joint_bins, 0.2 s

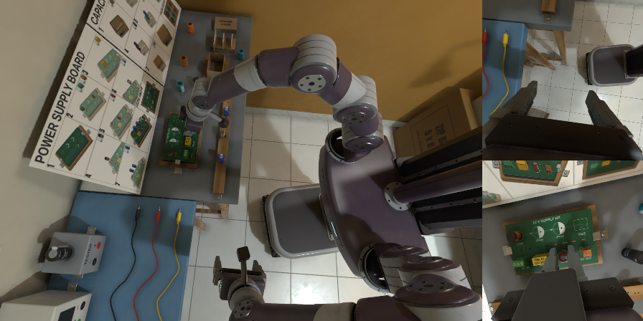R joints 15 35 8 87 2 30 -5, 574 -319 48, 33 -7 -94, -20 -98 0, 22. L joints 2 25 4 103 28 51 54, 468 125 92, 3 -36 -93, -96 24 -13, 94. Torso joints 583. Base. Camera 489 63 772, -10 -32 -94, -99 13 6

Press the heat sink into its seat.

128 128 128 128 128 128 128 59 128 128 128 128 128 128 128 255 128 128 128 128
